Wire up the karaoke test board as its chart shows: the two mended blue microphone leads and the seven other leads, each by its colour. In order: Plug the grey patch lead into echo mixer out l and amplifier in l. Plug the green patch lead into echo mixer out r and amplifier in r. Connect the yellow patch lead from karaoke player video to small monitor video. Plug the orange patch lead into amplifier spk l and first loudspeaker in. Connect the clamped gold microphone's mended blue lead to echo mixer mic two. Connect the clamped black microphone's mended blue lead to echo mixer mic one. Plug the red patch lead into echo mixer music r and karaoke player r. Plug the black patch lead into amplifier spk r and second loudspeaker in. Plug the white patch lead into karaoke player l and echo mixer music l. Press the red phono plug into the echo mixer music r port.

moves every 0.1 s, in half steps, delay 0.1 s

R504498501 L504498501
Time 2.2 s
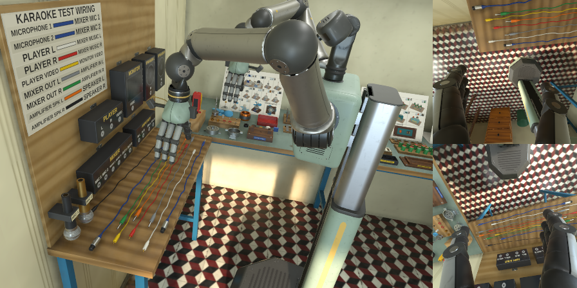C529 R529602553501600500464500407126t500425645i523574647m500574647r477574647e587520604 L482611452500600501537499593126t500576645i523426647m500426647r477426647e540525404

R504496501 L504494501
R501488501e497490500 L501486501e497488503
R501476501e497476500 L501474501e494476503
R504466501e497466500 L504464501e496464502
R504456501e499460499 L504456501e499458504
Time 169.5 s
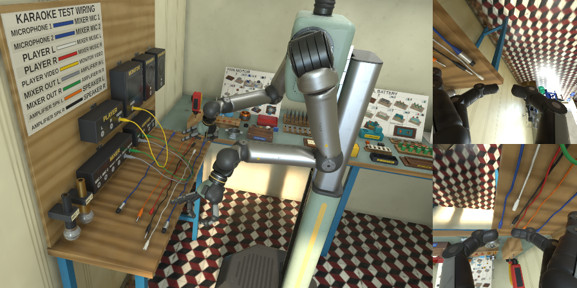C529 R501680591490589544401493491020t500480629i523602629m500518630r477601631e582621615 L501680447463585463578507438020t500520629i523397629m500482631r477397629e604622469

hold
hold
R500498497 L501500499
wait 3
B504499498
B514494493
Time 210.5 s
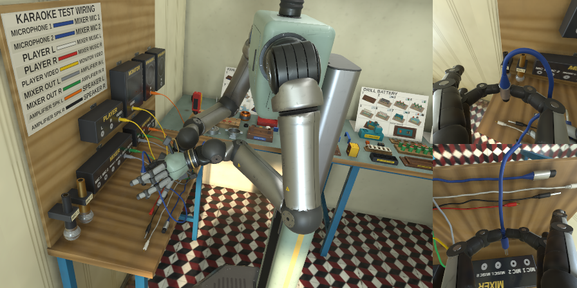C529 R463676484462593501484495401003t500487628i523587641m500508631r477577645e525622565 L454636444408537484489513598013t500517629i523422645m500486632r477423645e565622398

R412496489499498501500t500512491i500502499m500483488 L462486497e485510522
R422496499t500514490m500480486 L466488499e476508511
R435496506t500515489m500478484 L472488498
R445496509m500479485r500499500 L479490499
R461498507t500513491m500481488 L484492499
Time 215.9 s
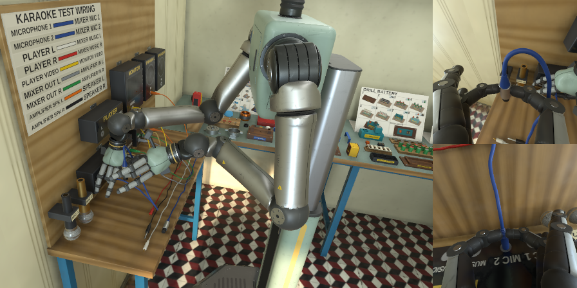C529 R422675486488599495479493403002t500487628i523587641m500507630r477577645e506615530 L442632443408537485489513599013t500517629i523422645m500486632r477423645e558625404

R493496505e469484510 L501500501
Re468482511
Re465478511
Re462474514
Re461472516
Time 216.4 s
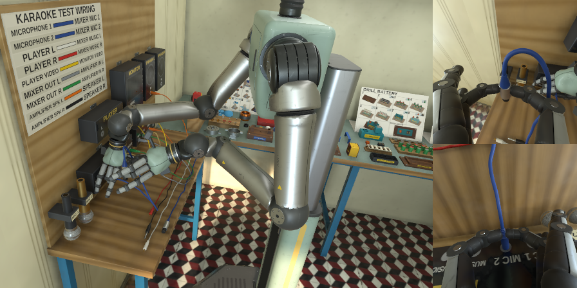C529 R422675486488599495479493403002t500487628i523587641m500507630r477577645e500612533 L442632443408537485489513599013t500517629i523422645m500486632r477423645e559625403

R496496504e460470517
Re460468517
Re460466517
Re460464517
R501500501
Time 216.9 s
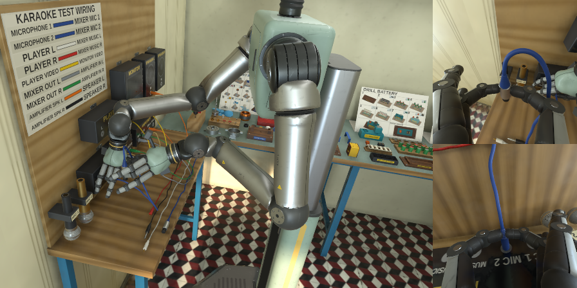C529 R422675486487599495479493403002t500487628i523587641m500507630r477577645e492606538 L442632443408537485489513599013t500517629i523422645m500486632r477423645e559624403

hold
hold
hold
hold
hold
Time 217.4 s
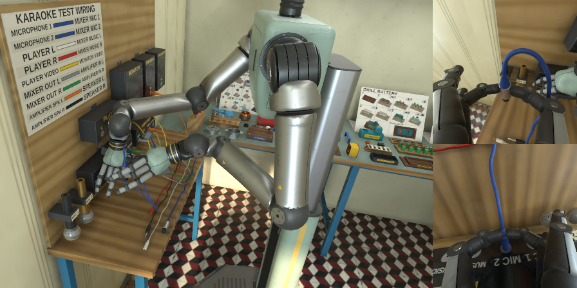C529 R422676486488599495478493403002t500487628i523587641m500507630r477577645e492606538 L442632443408537485489513599013t500517629i523422645m500486632r477423645e559624403

Rt500511493i500501499m500481487
Rt500503498m500494497
Rt500499500i500501500m500499500
Ri500502499m500499500
Rt500499500m500500499
Rt500499500
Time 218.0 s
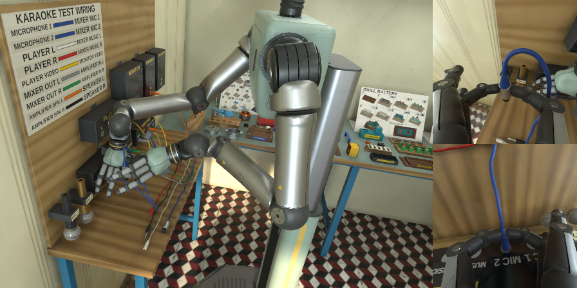C529 R422676486488599495479493403005t500486628i523586642m500509631r477577645e492606537 L442632443408537485489513599013t500517629i523422645m500486632r477423645e559624403

Rt500497500m500503499
Rt500492501i500506496m500509500r500510495
Rt500491502i500510493m500511500r500517491
Rt500495501i500508494m500507501r500516491
Rt500499500i500505496m500502500r500514490
Rt500502500i500504497m500499500r500510492
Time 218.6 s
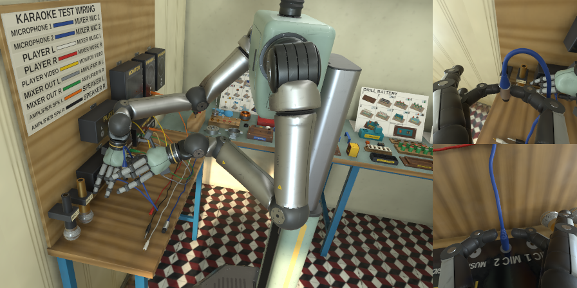C529 R422676486487599495479493403023t500478629i523594636m500519630r477591638e492606538 L442632443408537485489513599013t500517629i523422645m500486632r477423645e559624403

Ri500505496m500499500 Lt500491495i500501500m500515492
R501498501500500503500r500504496
R501496501502500507500i500504497r500502498
R504494501502500510500i500504497r500501500
R507492501502500510500i500504496r500499501
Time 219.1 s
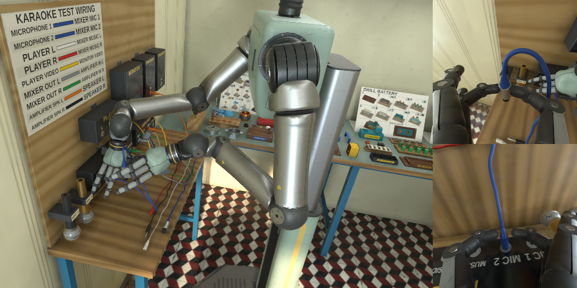C529 R422675486485599496479493403020t500480629i523598633m500518630r477601630e493607539 L442632443408537485489513599013t500517629i523423645m500486632r477423645e559624403

R511486500502500513500i500503497r500500501
R514484499502500515500i500504496r500501499
R514484499502500515500i500504496
R513482498502500515500
R513486498502500513500
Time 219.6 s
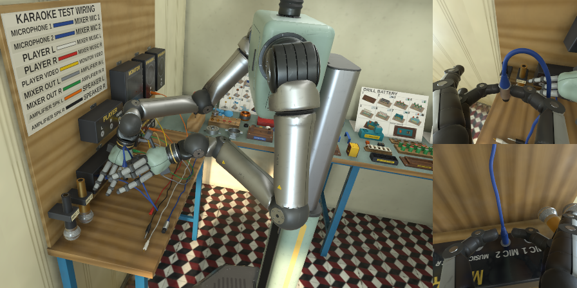C529 R424672485473596498480492402020t500480629i523599632m500518630r477602630e498611544 L442632443408537485489513599013t500517629i523423645m500486632r477423645e559624403

R511490500502500510500
R507494501
hold
hold
R503498500
R514498497
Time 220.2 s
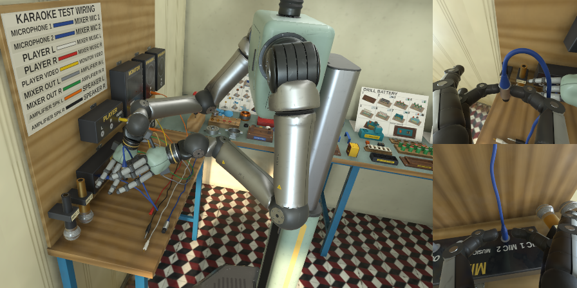C529 R425670485466594499480492402020t500480629i523599633m500518630r477602629e500612548 L442632443408537485489513598013t500517629i523423645m500486632r477423645e559624403

R528498496
R546498494
R562498492501500501500
R579500491502500504500
R590500493502502507500
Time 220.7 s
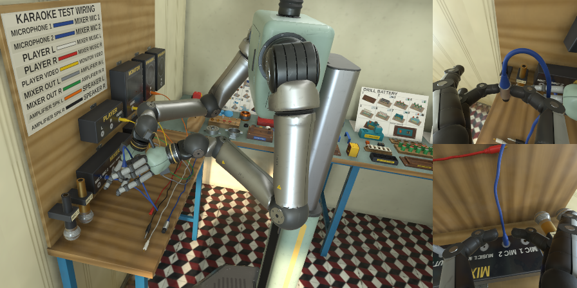C529 R435670484466594499480492402020t500480629i523599633m500518630r477602629e506617548 L442632443408537485489513599013t500517629i523423645m500486632r477423645e559624403

R588496511505506515500
R582494529507510525500
R570496548508516529500
R558496564507518528500 L502498504
R550494579505520518500 L502498510
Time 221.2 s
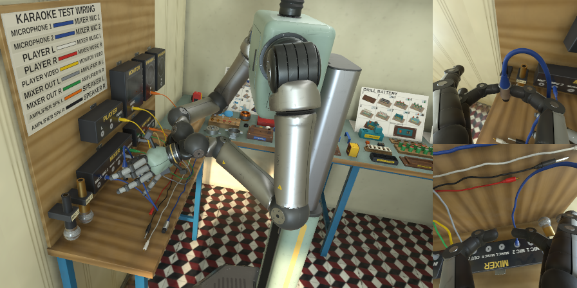C529 R457669489450586507474492404020t500480629i523599633m500518630r477602629e511616565 L442632443408537485489513599013t500517629i523423645m500486632r477423645e559624403

R545492587503524506500 L505498521
R540490580501522490500 L509498535
R533488571498518479500i500504496e631544512 L513498548
R522492556499514477500e627544483 L514498562
R514494540499510480500 L508498568e506508579
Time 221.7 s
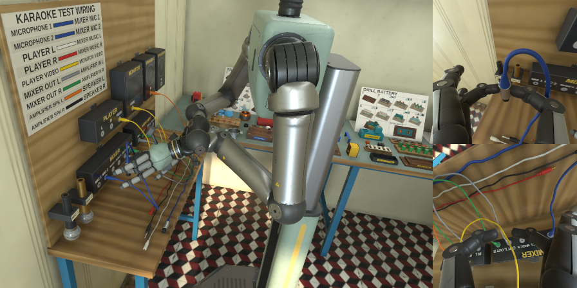C529 R468666510452586518456494411020t500480629i523599633m500518630r477602629e528617579 L443632450408537485489513598013t500517629i523423645m500486632r477423645e559626411

R508496524499508486500 L477494549m500516491e496506575
R505498515500506492500i500504496 L443490521e467506551
R500498508501502496500 L421488500e439506525
R501498501 L412486487t500490495m500517489
L410484482t500489494m500520487
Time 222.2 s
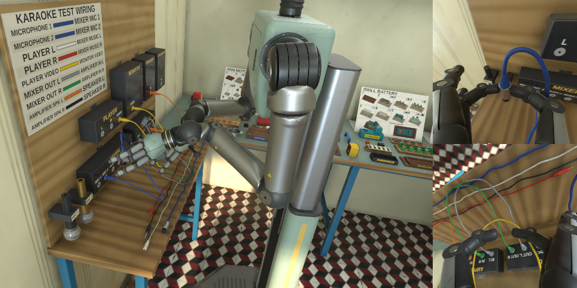C529 R471666518465592520450499414020t500480629i523598633m500518630r477602629e545623572 L434631461409537484488513598013t500517629i523423645m500486632r477423645e553628427

Ri500504496 L416484482t500487493m500523485
L422486485t500485491m500525483
L429494486t500484490m500527481e440492494
L443506488t500482488m500529478e454492491
Ri500504496 L456518489e469494493
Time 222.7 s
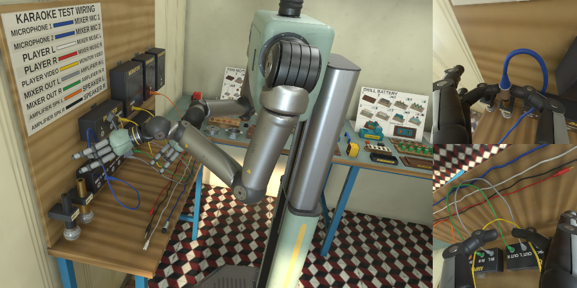C529 R471666518465591520450500414020t500480629i523598633m500518630r477602629e545623573 L410628457409537484489513598012t500517629i523423645m500487631r477423645e534627428

L474520493
L487514496t500483490m500527481
L496508499t500485491m500525483r500501500
Ri500504496 Lt500488494i500503502m500520488r500503501
Lt500491495m500515491
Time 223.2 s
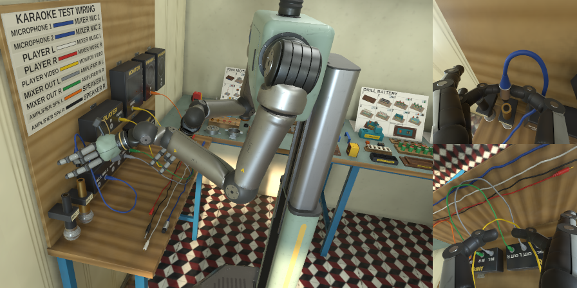C529 R471666518465591520450500414020t500480629i523598634m500518630r477602629e545623573 L402632455408537485489513599012t500516629i523423645m500487631r477423645e530626427

Li500501501r500501500
Lm500516491r500499500
Li500498499
R501498499i500504497 L504498498
R503498497
